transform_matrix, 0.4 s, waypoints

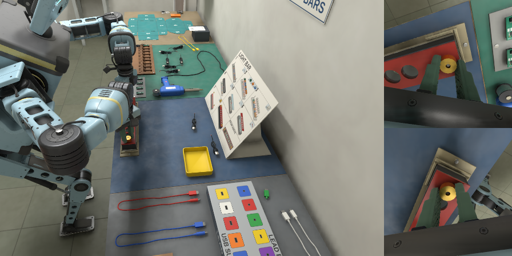R 377 -287 68, -1 0 -100, -85 -52 0, 23. L 418 -11 68, 0 0 -100, 62 78 0, 23. Base. Camera 364 -1052 770, 26 71 -66, 95 -30 4
right matrix: 0.519 -0.855 -0.007 0.377 -0.855 -0.519 0.002 -0.287 -0.005 0.005 -1.000 0.068; gripper: 0.023
left matrix: -0.783 0.622 0.002 0.418 0.622 0.783 0.003 -0.011 0.001 0.003 -1.000 0.068; gripper: 0.023
base: 0.000 0.000 0.000

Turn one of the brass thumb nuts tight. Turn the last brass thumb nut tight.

right matrix: 0.055 -0.998 -0.004 0.378 -0.999 -0.055 0.000 -0.287 0.000 0.004 -1.000 0.068; gripper: 0.013
left matrix: -0.397 0.918 -0.005 0.418 0.918 0.397 -0.002 -0.011 0.000 -0.005 -1.000 0.068; gripper: 0.013
